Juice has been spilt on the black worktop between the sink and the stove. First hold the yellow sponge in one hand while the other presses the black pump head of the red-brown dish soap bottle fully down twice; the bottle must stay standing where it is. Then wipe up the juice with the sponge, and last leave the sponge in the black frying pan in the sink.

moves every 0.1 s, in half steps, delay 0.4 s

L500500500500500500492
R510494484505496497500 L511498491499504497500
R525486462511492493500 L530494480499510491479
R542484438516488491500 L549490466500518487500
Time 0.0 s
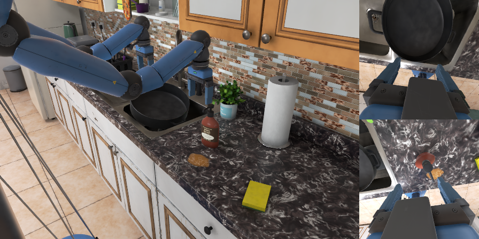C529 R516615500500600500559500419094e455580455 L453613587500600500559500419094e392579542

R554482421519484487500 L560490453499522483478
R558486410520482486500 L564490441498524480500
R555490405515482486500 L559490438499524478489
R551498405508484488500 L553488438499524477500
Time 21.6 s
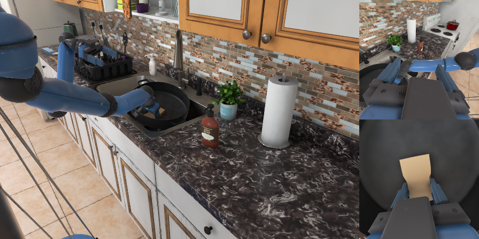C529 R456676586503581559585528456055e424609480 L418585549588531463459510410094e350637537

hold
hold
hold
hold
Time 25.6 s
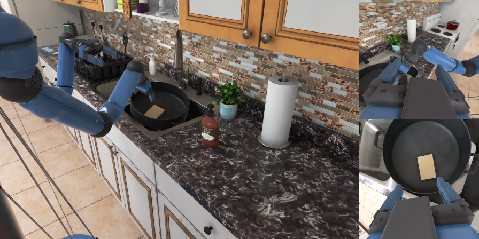C529 R450641571503581559585528456092e419623469 L418585549588531463459510410094e350637537

hold
hold
hold
hold
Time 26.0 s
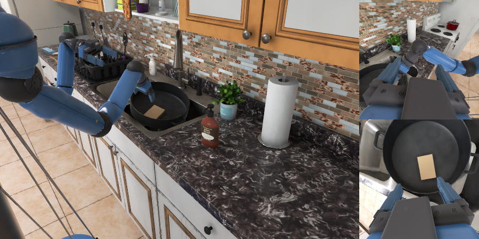C529 R450641571503581559585528456092e419623469 L418585549588531463459510410094e350637537

done
